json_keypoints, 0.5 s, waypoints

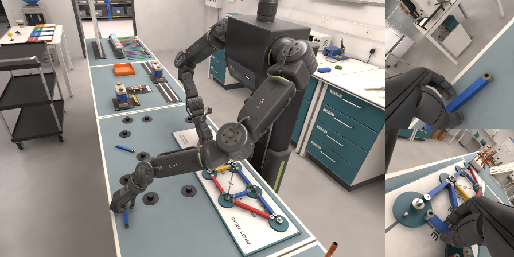R 222 -56 37, 1 2 -100, -10 99 2, 7, tips 13 33 105, 18 53 106, 3 52 106, -9 34 56, -18 33 50. L 633 148 13, 0 0 -100, -100 10 0, 30, tips 13 -18 104, 20 -61 106, 6 -61 105, -8 -34 56, -18 -33 50. Base. Camera 639 757 737, -33 -77 -55, -93 37 3
{"right": {"points": [219.9, -58.0, 157.0, 222.9, -68.8, 36.7, 220.2, -42.4, 37.3], "thumb": [12.8, 33.2, 104.9], "index": [18.3, 52.9, 106.3], "middle": [2.8, 51.7, 106.0], "ring": [-8.5, 33.9, 55.9], "little": [-18.0, 32.9, 50.5]}, "left": {"points": [632.4, 147.7, 133.3, 608.0, 150.4, 13.2, 657.5, 145.7, 13.3], "thumb": [13.2, -18.4, 104.2], "index": [19.5, -60.5, 105.7], "middle": [5.6, -60.7, 104.9], "ring": [-8.2, -33.6, 55.6], "little": [-18.0, -33.1, 50.4]}, "base": [0.0, 0.0, 0.000]}

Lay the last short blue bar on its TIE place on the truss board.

{"right": {"points": [219.2, -58.4, 149.3, 222.2, -65.9, 29.2, 220.4, -46.0, 29.6], "thumb": [13.5, 53.8, 96.1], "index": [17.4, 41.2, 102.4], "middle": [3.7, 43.9, 102.7], "little": [-17.7, 33.0, 50.6]}, "left": {"points": [632.4, 147.6, 133.3, 607.8, 150.3, 13.2, 657.7, 145.5, 13.4], "thumb": [13.1, -18.5, 104.2], "index": [19.6, -60.4, 105.7], "middle": [5.6, -60.9, 104.9], "ring": [-8.2, -33.7, 56.1], "little": [-17.8, -32.7, 50.1]}, "base": [0.1, 0.0, 0.000]}
